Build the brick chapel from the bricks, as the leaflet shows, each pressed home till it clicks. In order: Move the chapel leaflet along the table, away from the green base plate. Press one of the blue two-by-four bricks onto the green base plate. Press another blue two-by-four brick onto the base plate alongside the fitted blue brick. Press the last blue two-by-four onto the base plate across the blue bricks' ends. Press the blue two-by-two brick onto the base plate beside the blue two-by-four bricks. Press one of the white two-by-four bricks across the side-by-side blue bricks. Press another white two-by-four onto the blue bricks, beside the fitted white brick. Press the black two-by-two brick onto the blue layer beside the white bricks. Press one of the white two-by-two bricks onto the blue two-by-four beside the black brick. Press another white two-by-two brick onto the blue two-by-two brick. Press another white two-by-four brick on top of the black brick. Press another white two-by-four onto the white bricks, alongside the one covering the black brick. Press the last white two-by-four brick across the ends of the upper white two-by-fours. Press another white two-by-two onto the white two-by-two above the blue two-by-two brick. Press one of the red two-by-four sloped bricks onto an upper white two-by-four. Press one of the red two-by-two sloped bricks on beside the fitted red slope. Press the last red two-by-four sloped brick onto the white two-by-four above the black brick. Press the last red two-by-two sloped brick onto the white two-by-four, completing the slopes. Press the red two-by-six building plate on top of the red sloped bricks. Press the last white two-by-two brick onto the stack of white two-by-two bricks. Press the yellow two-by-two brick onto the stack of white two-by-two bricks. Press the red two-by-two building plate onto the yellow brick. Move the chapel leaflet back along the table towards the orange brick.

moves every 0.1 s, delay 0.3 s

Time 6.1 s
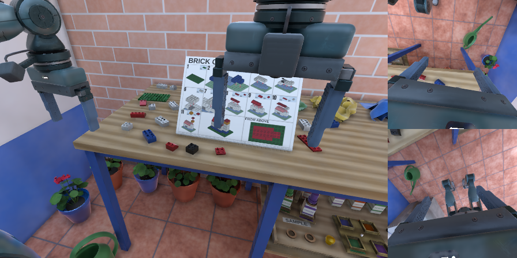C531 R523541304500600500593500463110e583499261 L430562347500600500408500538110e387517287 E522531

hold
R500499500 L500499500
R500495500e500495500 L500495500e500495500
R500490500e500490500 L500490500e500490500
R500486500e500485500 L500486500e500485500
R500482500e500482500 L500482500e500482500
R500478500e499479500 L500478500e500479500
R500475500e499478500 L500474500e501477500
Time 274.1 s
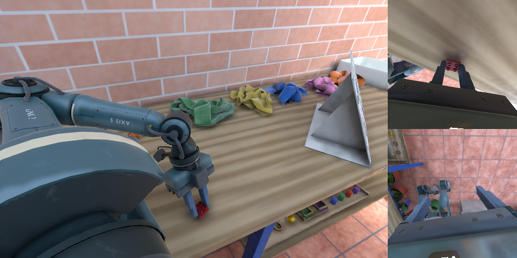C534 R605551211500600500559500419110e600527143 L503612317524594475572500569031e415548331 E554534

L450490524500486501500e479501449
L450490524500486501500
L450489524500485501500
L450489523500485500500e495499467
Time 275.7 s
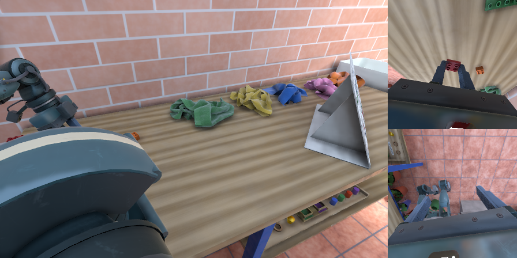C534 R605552211500600500559500419110e600528143 L417593359535594502493500600031e393546283 E554534

L453492523501486501500e506495525
L458495521501487501500e507497527
L472501515500491501500e506501521
L485508509500495501500
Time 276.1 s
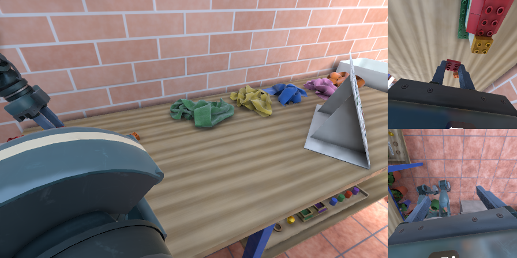C534 R605552211500600500559500419110e600529142 L393588371534594511469500595031e395544294 E554534

L495508504
L499503501
hold
hold
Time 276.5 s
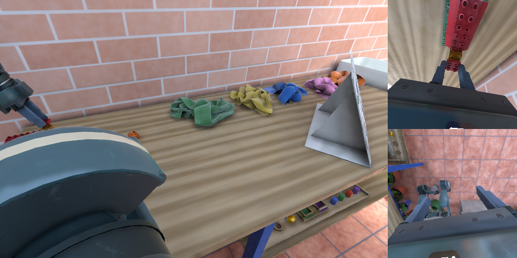C534 R605551211500600500559500419110e600527143 L382588376532594515458500591031e397543300 E554534

L500502501499499501500
L501504500
L501504500499499500500
L500503500
L500503500
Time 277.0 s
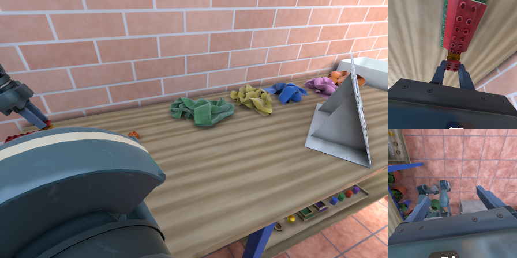C534 R605551211500600500559500419110e600527143 L382589376531594515458500591031e397543301 E554534

L500504500
L500506500500500501500
L500509501
L501513501499500501500
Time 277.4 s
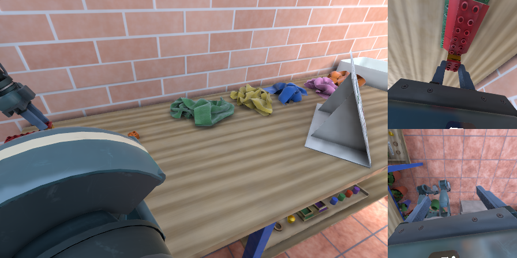C534 R605551211500600500559500419110e600527143 L382590376531594514457501590031e397544301 E554534

L501515501
L501516501
L501515502
L500509501
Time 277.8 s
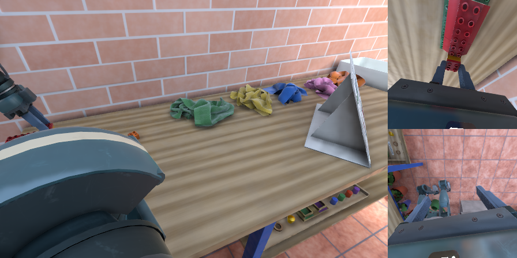C534 R605551211500600500559500419110e600527143 L382592377530594515457500590031e396544301 E554534

L500503501499500500500
L500501500
hold
hold
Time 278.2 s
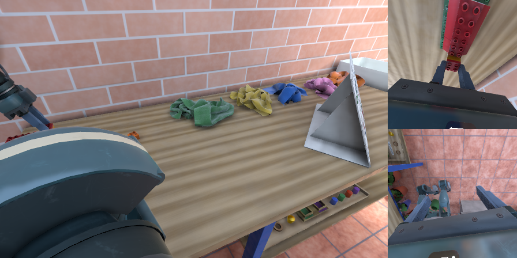C534 R605552211500600500559500419110e600528143 L382591377530594514457500590031e397544301 E554534

hold
L500501500500500500510
L500501500500500500509
hold
hold
